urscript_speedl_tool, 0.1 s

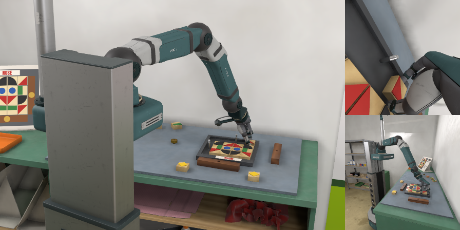R 334 782 1905, 38 92 -10, 27 0 96, 26, tips 14 18 124, 15 73 125, 6 45 63. Base. Camera 821, 1 33 94, 100 -2 0

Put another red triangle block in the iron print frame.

speedl(in_tool([-0.001, 0.005, -0.015, 0.35, 0.25, -0.10]), a=5)
rq_move(179)
set_thumb([0.000, 0.000, 0.000])
set_index([0.001, 0.011, -0.001])
set_middle([0.000, 0.000, 0.000])
set_base([0.000, 0.000, 0.00])
